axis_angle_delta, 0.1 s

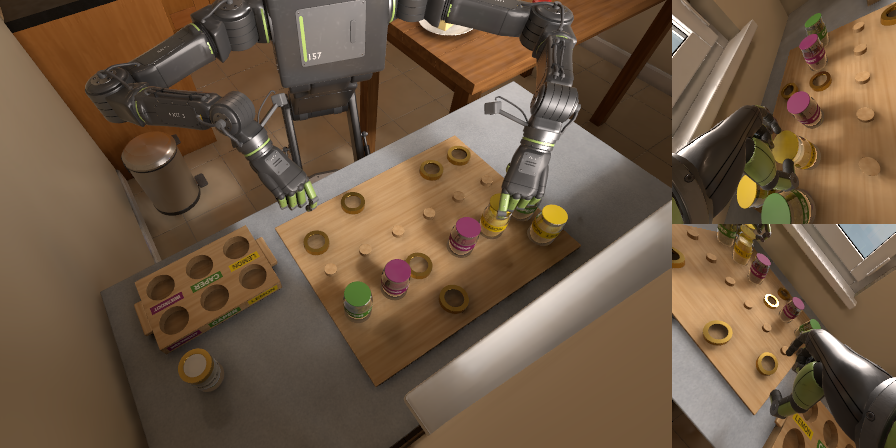R 456 -168 981, 1 0 -100, 77 64 1, 40, tips 15 9 115, 15 85 117, 7 44 74, -10 40 66, -21 39 59. L 562 264 956, 0 0 -100, -81 59 0, 28, tips 16 -18 107, 16 -77 108, 7 -44 66, -10 -41 59, -22 -40 53. Base. Camera 979 -170 1650, -55 9 -83, 22 97 -4

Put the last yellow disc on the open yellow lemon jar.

right position: -0.8 2.6 -0.1; rotation: 0.91 -0.16 0.38 0.1; gripper: 4.6; thumb: 0.0 -0.5 0.7; index: 0.0 0.4 0.6; middle: 0.0 0.0 0.0; ring: 0.0 0.0 0.0; little: 0.0 0.0 0.0
left position: 0.1 0.0 -1.0; gripper: 1.3; thumb: 0.0 -0.4 -0.1; index: 0.0 0.4 -0.1; middle: 0.0 0.0 0.0; ring: 0.0 0.0 0.0; little: 0.0 0.0 0.0
base: 0.0 0.0 0.0
